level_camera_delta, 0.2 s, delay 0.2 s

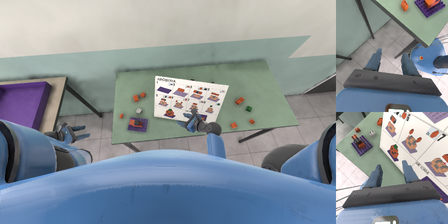R 86 763 299, -58 65 50, 65 0 76, 56. L -527 834 241, 52 74 42, 63 0 -77, 55. Base. Camera 891, 0 91 41, 100 0 0

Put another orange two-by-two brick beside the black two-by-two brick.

R500500500 L500500500 B489512418
